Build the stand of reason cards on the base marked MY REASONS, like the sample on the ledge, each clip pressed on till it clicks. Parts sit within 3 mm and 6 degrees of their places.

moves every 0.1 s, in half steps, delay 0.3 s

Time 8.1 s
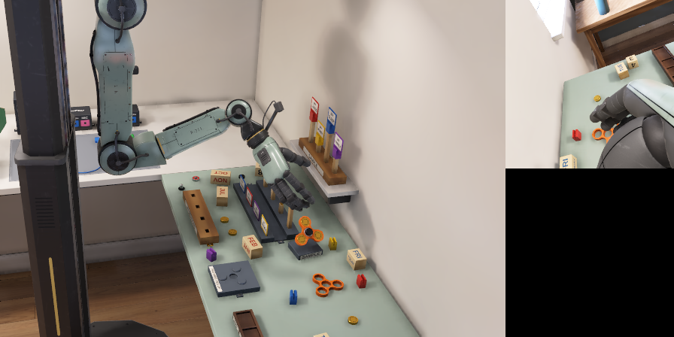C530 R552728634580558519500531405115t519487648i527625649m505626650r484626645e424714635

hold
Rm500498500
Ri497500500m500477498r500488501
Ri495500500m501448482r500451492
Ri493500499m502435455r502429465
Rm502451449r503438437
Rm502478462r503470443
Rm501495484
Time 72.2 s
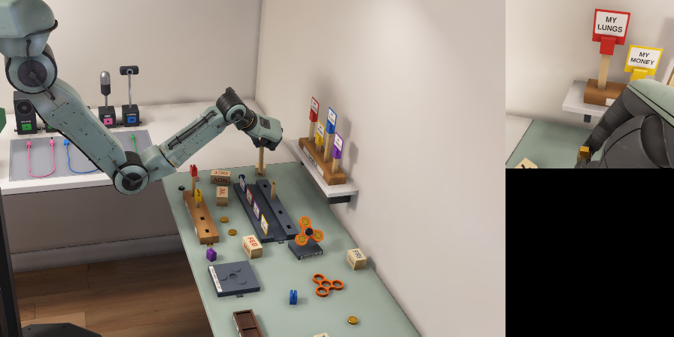C530 R521741707494587550599498515000t519543648i522566650m508554576r487552568e425741645

R431514423501500503500
R430512422
R430512422
R430514422501498503500
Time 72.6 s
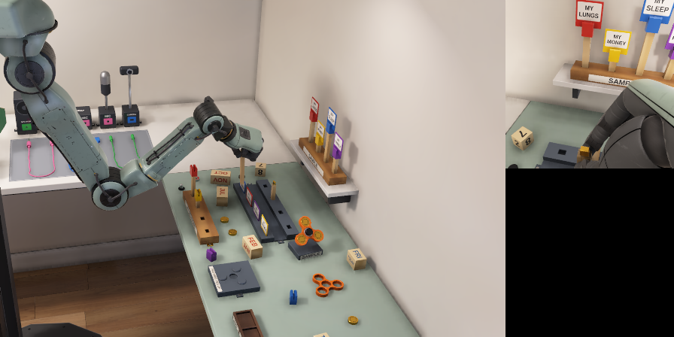C530 R508742692493586550599499516000t519543648i522566650m508554576r487552568e415747639

R431516423
R437520429
R446526440
R468536464
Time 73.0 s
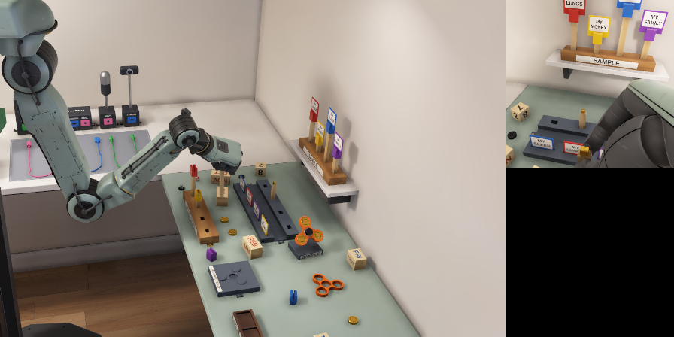C530 R492745675493586551599499515000t519543648i522566650m508554576r487552568e400752631

R489542488
R498528499
R500510500499500502500
hold
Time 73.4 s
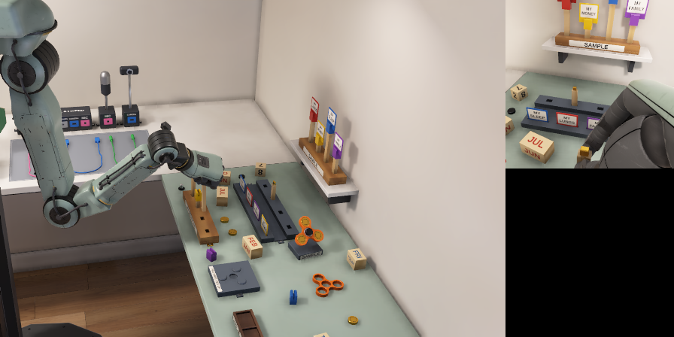C530 R481751662493586551599499516000t519543648i522566650m508554576r487552568e386755629

R500500500
hold
R502504501499502502500
R504508501
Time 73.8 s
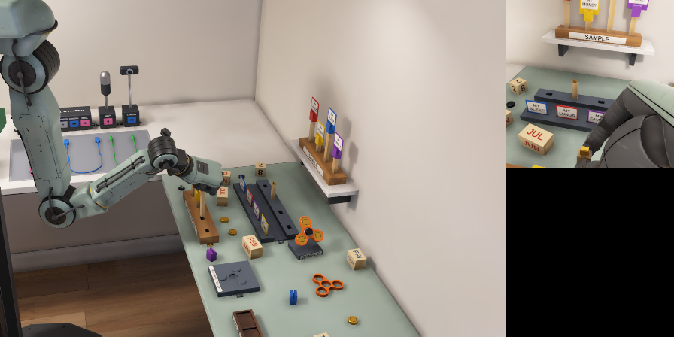C530 R481754662492586550599500516000t519543648i522566650m508554576r487552568e385755629

R503510499
R500510500
R500510500
R500512500
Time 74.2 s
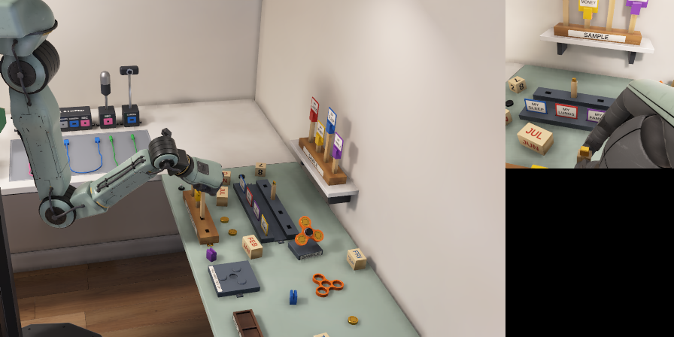C530 R481755663491586550599501515000t519543648i522566650m508554576r487552568e385755629

R500512500
R500510500
R500510500
R500510500
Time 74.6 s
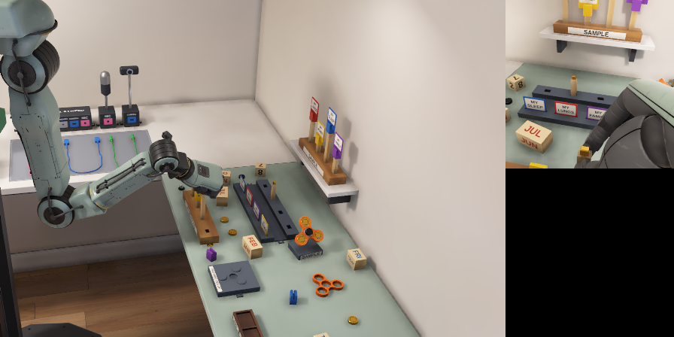C530 R482757663491586550599501515000t519543648i522566650m508554576r487552568e384755629

R500510500
R500508500t502515495i502486495
Rt501506498i501495498
Rt500499500i500501500
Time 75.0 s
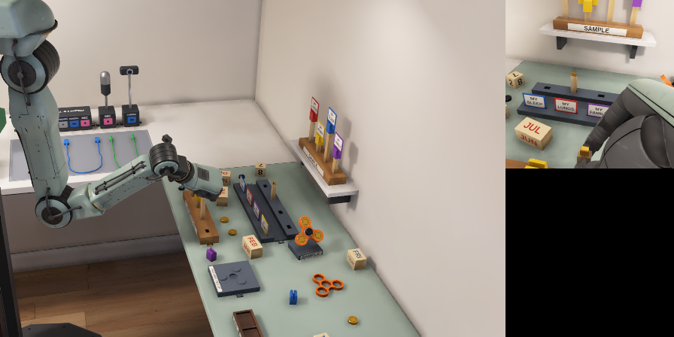C530 R482759663491586550599501515000t519543648i522566650m508554576r487552568e383755629

hold
Rt500499500
Rt500499500i500501500
Rt500498500i499502500
Rt500496500i499505500
hold
Rt500498500m500498504r500498504
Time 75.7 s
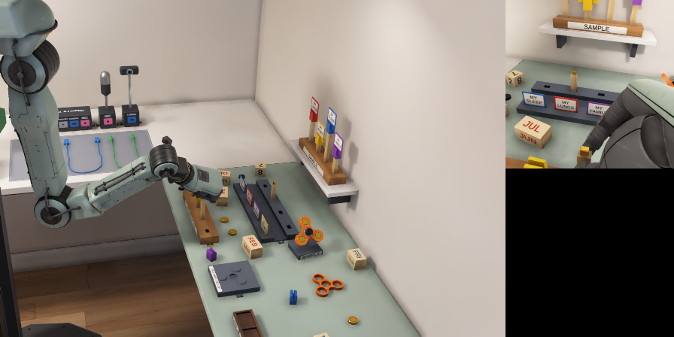C530 R482760663492586550599501515001t519541649i522568650m508554576r487552568e382755629

R500496500i500502500m500499504r500497508
R502488494t500498500i499504500m500499509r500497508
R502476487m500500505r500498507
R504462479r500499505
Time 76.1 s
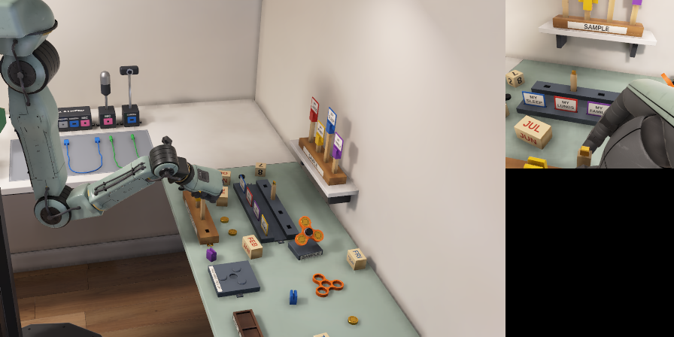C530 R482760663492586550599501515007t519537649i521573650m508554577r487552568e382755629

R508452477497500501500i500501500m500500503
R513446484496500499500
R526452505489500498500
R548478539480500494500m500500503
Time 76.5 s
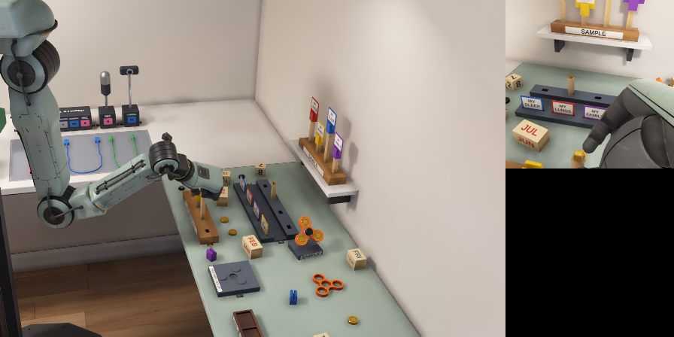C530 R482755660492586550599501515010t519536648i521577650m508553584r487548578e386755628

R567502566472498491500
R571514577468498491500
R571516577466500489500m500500501
R568516572465500488500
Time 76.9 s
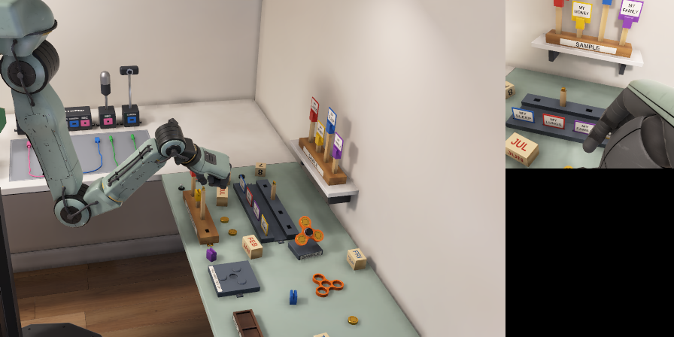C530 R488747661494590543599500514010t519536648i521577650m508553587r487548579e397753629

R564516569463500487500
R563518571464500486500
R565518572466498487500
R568520574466498487500
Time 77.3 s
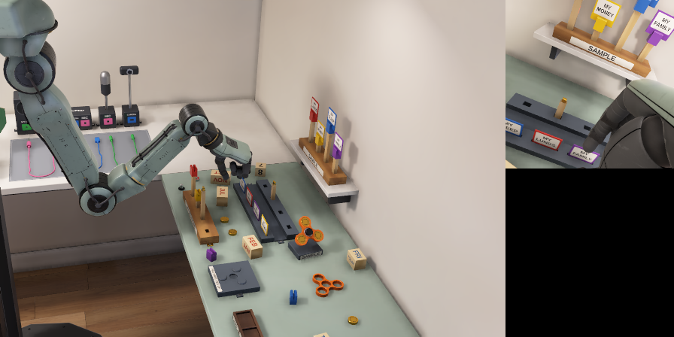C530 R504750676499598518599498516010t519536648i521577650m508552589r487548579e410749639

R569522573466498487500
R567526569469498489500
R561530560475500491500
R545532540486500493500
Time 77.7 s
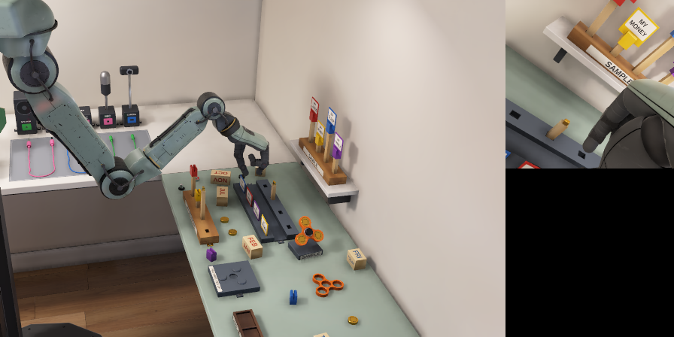C530 R519754690508599492598494518010t519536648i521577650m508552589r487548579e420742652

R528530519493498496500
R512518503498498496500
R503508499
hold
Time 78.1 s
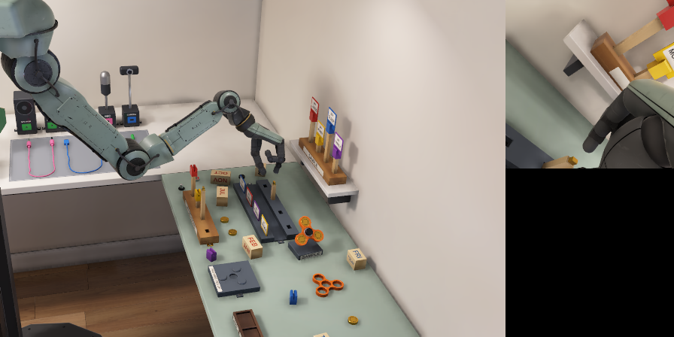C530 R532760702513595473598492519010t519536648i521577650m508552589r487548579e427734663

hold
hold
R502520494
R503538488498502499500t500501500i500497500
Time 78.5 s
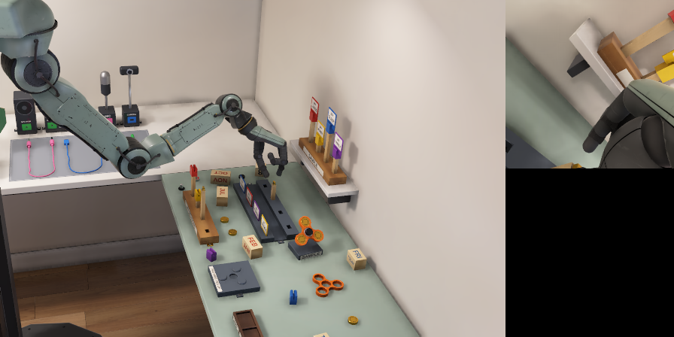C530 R534762703515595472598491520010t519536648i521577650m508552589r487548579e428734663

R504544486t501504500i501494500
R507536490
R506528492t501504500i501494500
R502518494t500504500i500494500
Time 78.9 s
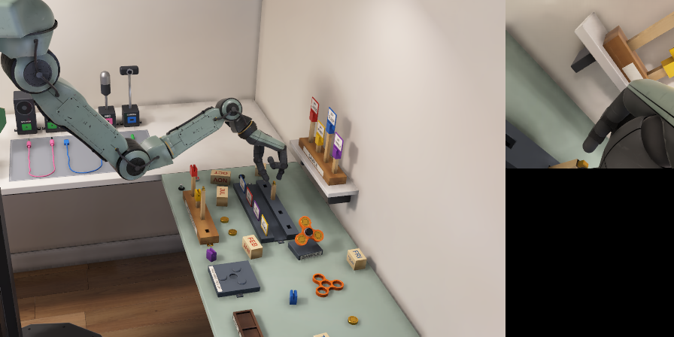C530 R534767701515595472598491520010t519536648i521577650m508552589r487548579e427735662

R499508497i500494500
Rt500504500i501494500
Rt500502499i501496498
R500502500t501509497i502490496m500500498r500500498
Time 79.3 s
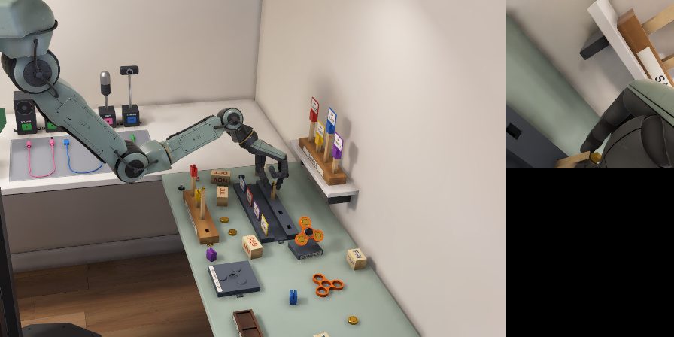C530 R535773699515595471598491519001t520540648i522569651m508552589r487548579e426736661

R500500500t502516494i503484493m500500496r500500496
R500490500t502518494i503483493
R500480500m500500496r500500496
R500470500i502483493m500500496r500500497
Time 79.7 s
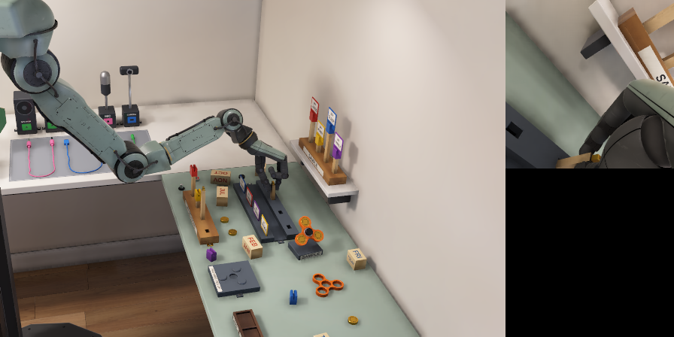C530 R535773699515595471598490519000t520541648i522566650m508552589r487548579e426736661

R500468500m500500496r500500497
R500478500m500500496r500501497
hold
Rm500500496r500501497
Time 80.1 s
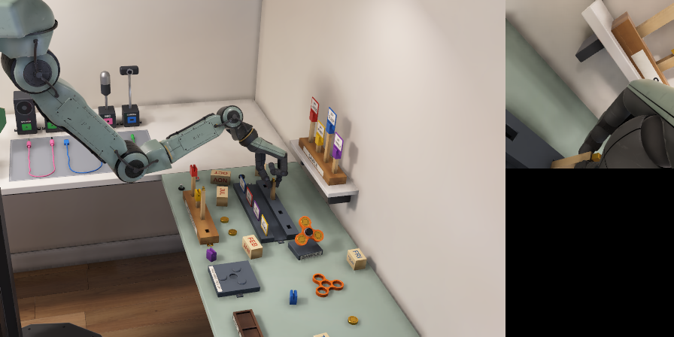C530 R535769699515595472598490519000t520543648i523566650m508553584r487548574e427735661

hold
R500496500m500501497r500501497
R500472500
R498448496
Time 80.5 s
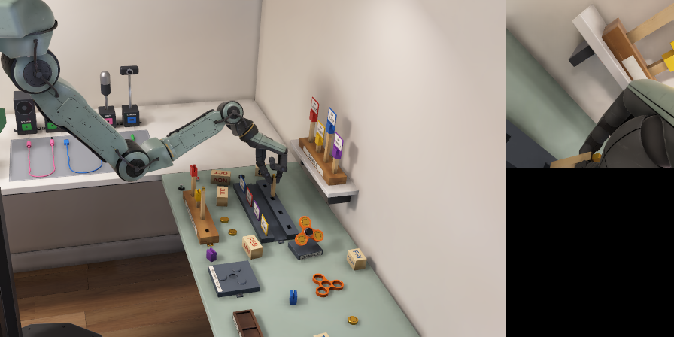C530 R535767699515595471598490519000t519543648i522566650m508553579r487549571e427735662

R480438479t503517495m500501499r500502499
R460442459
R443464441501500503500
R432486428499502504500
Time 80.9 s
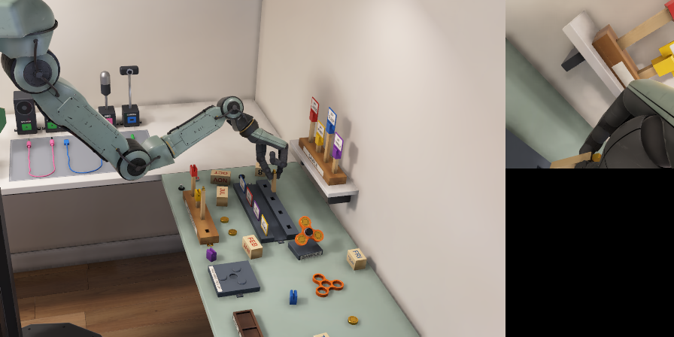C530 R535761699515595472598490519000t519543648i522566650m508554577r487550568e428734662

R429500423
R429506423
R427508422498502503500
R426506424
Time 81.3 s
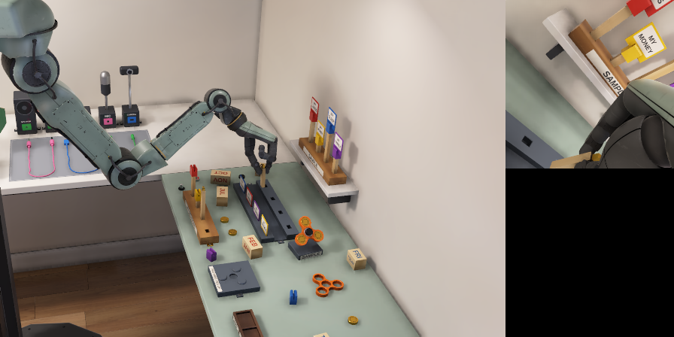C530 R522752686514595472598491519000t520543648i522566650m508554576r487552567e418743653

R427506422499504504500
R429508423
R427510425498502503500
R429514426498502503500
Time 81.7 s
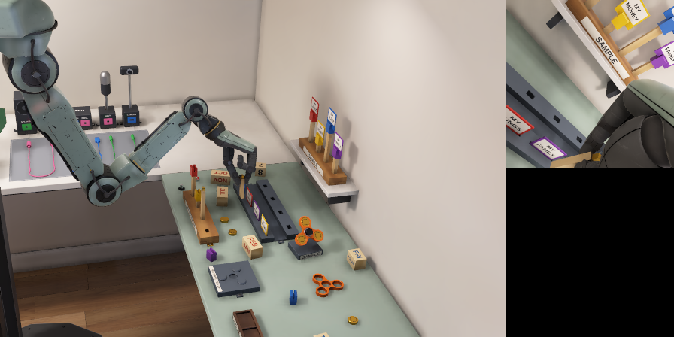C530 R508753671514595472598492519000t520543648i522566650m508554576r487552567e408749646

R440528436
R456544454
R476550474
R493546493
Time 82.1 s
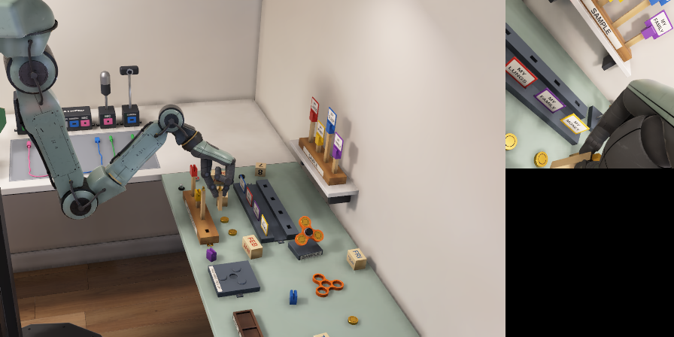C530 R492755655512595472598493517000t520543648i522566650m508554576r487552567e393754636

R500528500499500502500
hold
hold
hold
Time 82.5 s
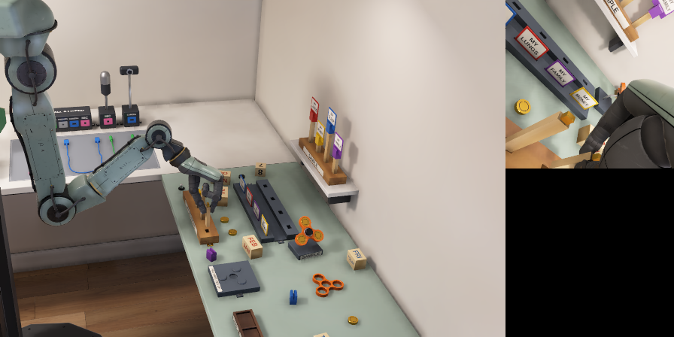C530 R486765649511595471598494517000t520543648i522566650m508554576r487552567e381755631

R500502500
R502508501499502502500
R502512501
R500510500
R498510499
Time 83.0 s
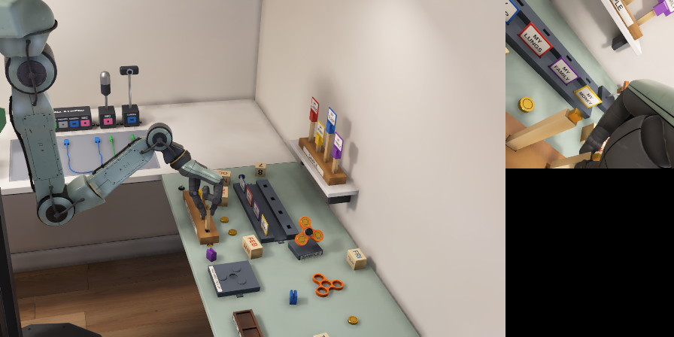C530 R486766649510595471598494517000t520543648i522566650m508554576r487552567e381755631

R500510500
R500510500
R500510500
R500510500
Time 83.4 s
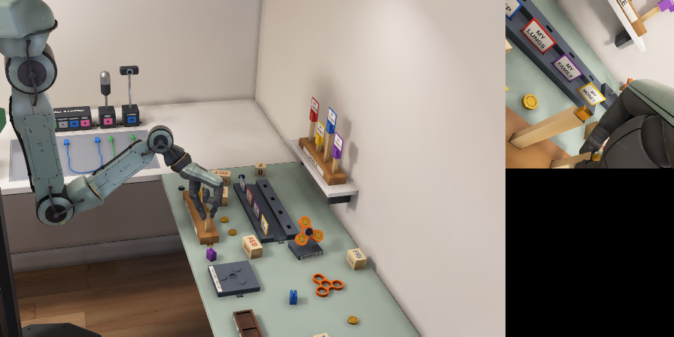C530 R486769649509595471599495516000t520543648i522566650m508554576r487552567e380755631

R500510500
R500510500
R500510500t504517494i503484494
R500508500t503511496i502490496
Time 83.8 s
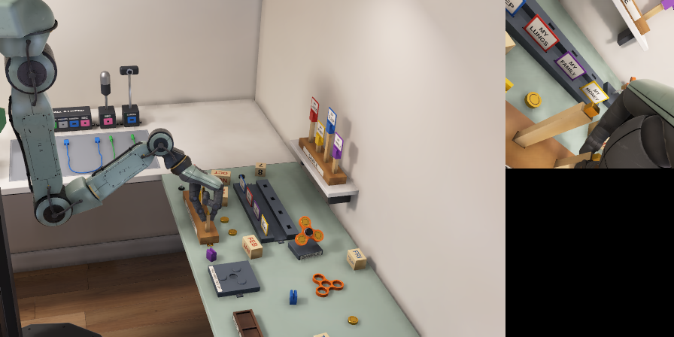C530 R486771649509595471599495516000t520543648i522566650m508554576r487552567e379755631

Rt500503499i500497499
Rt500499500i499500500
R500500500
Rt500499500i500500499
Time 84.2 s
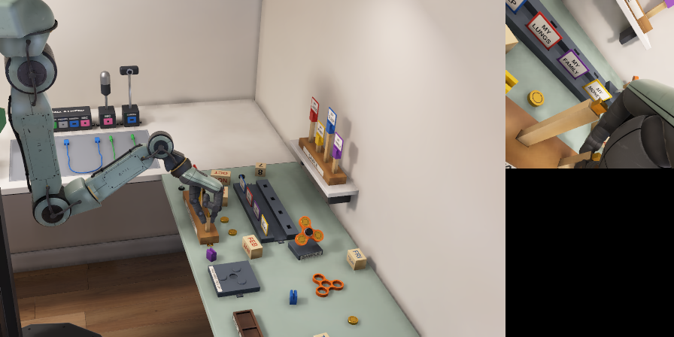C530 R486773649510595471599495516000t520543648i522567650m508554576r487552567e378755630

Rt500499500i500501499
Rt500496500i499504499
Rt500496500i499505500
Rm500500501r500499501
Rt500499500i499503500m500498505r500498506
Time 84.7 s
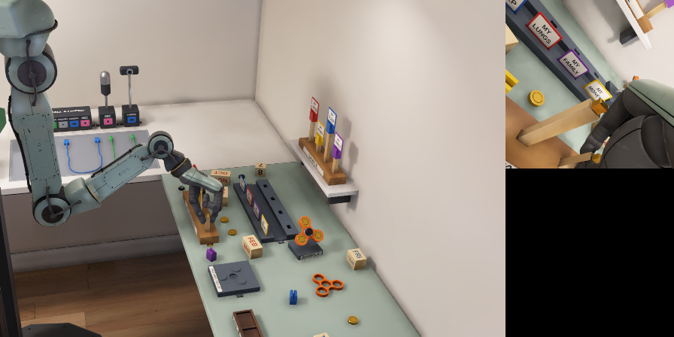C530 R486773649509595471599495516002t519540648i522568650m508554576r487552567e378755630

Rt500501500i500502500m500496507r500497508
R499496502t500498500i499504500m500499506r500497508
R499486504m500500503r500499506
R497474508m500500503r500500504
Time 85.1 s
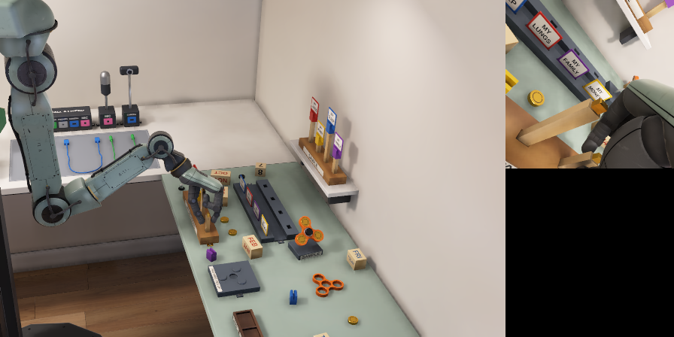C530 R486773649509595471599495516007t519537648i521573650m508554577r487551569e378755630

R497460512m499500503r500500503
R497460498502496501500
R500474471502490501500m500500503
R501494448502482501500t500496500i499504500m500500503
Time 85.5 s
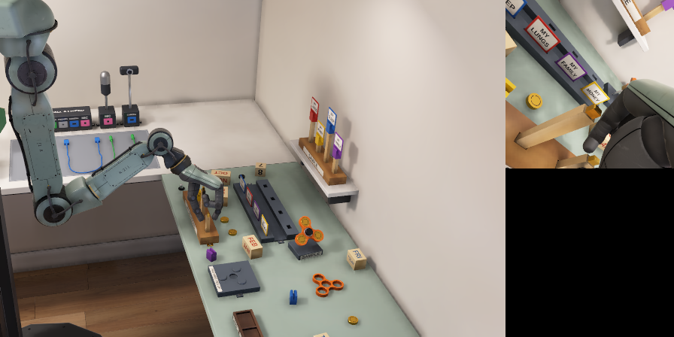C530 R485769650510595471599495516010t519535648i521577650m509552584r487549578e381755631

R501510441503474499500i499505500
R503518442503468499500m500501502
R503520445504466501500i500502500m500501502
R505524446504468501500
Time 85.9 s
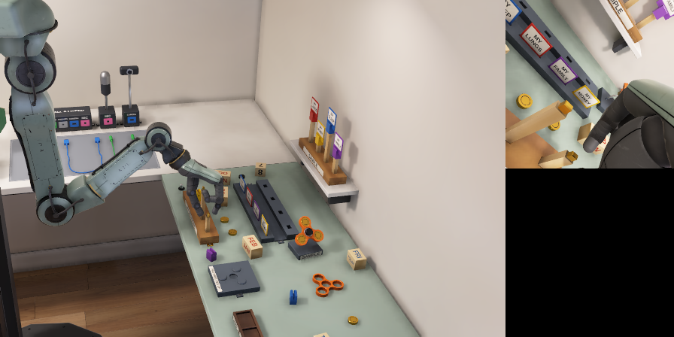C530 R485764645511595472597495524011t519535648i520578650m508551587r487548579e380755631

R506526448503470499500
R506530456503476499500
R506532466503486499500
R504526479500492500500
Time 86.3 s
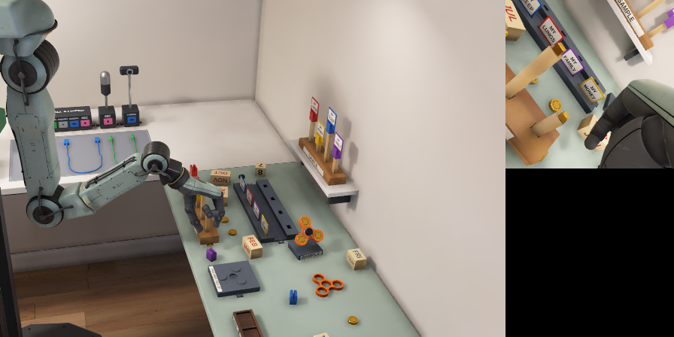C530 R486769632517596479588494547017t519531648i520582650m508552589r487548579e377755629

R503512492
R501502498
hold
hold
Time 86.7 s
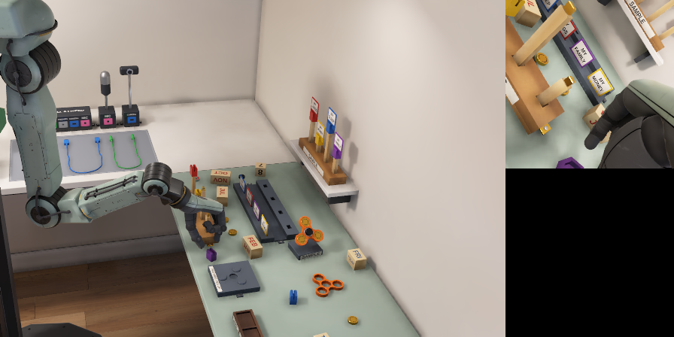C530 R487775625520597484581493558017t519531648i520582650m508553590r487548579e377755629

R503514499500504500500
R507528497500506500500t501501500i500499500
R508530496t500504500i500496500
R506526494498502499500
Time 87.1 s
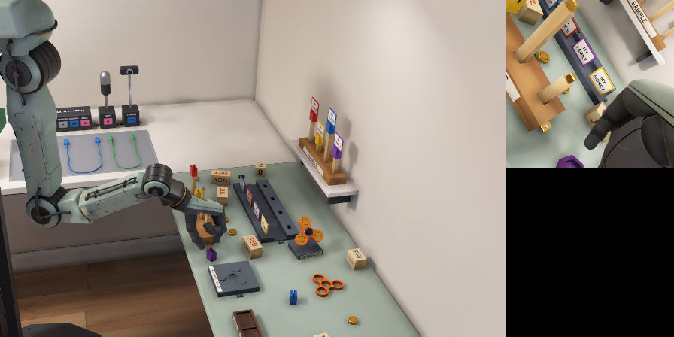C530 R488775624520596483581493558017t519531648i520582650m508553590r487548579e377755629

R505520496i500496500
R504514498t500503500i500496500
R501508498i500496500
Rt500503500i500496500
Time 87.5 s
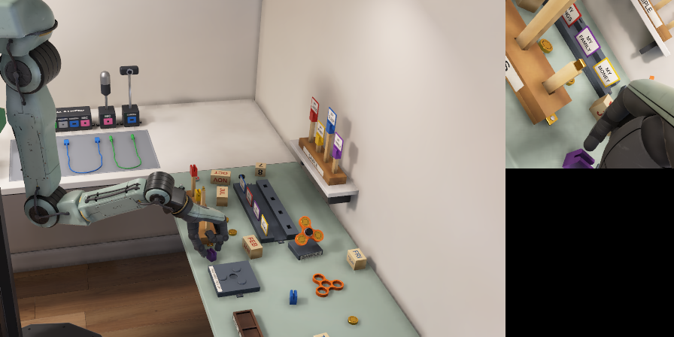C530 R489782623520596482583493555011t519535648i520578650m508553590r487548579e376755629

Rt500503500i501495500
Ri501495500
R500498500t500503500i501495500
R500492500t500503499i500496499m500500499
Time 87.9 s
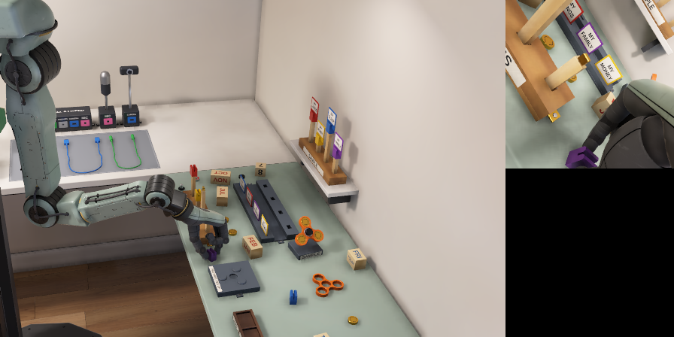C530 R490783623520596482583493556007t519537648i521574650m508553590r487548579e376755629

R500484500t501512497i501489496m500500496r500501497
R500476500t502520493i503481492r500500496
R500472500t502521493i503480492m500500496
R500482500t503522492i504480492m500500496r500500497
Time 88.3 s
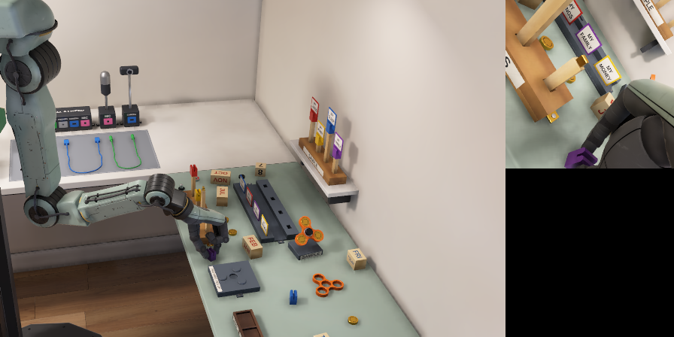C530 R489782623520596482583493556005t519538649i521572650m508553589r487548579e376755629

Rt503522493m500500496r500500497
Rm500500496r500500497
Rm500500496r500500497
R501496503t503521493m500500496r500501497
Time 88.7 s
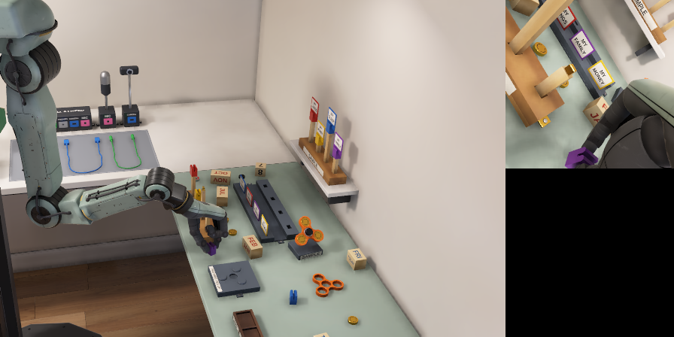C530 R489778623520596482583493556003t519540648i522571650m508553584r487549575e377755629

R498480513500506500500
R496464528500512500500m500500497r500501497
R493456543501520498500
R492454552501526498500m500501498r500501498
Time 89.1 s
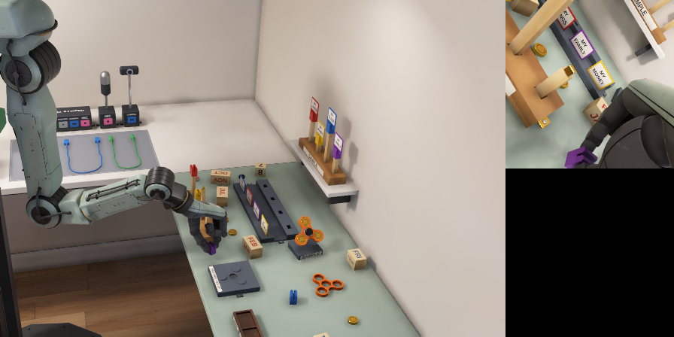C530 R489776624520596481584493554003t519540648i523571650m508553579r487549571e378755629

R492454555501530498500
R493458553501532498500t504521493r499502499
R493462553500530500500
R494466552500526500500
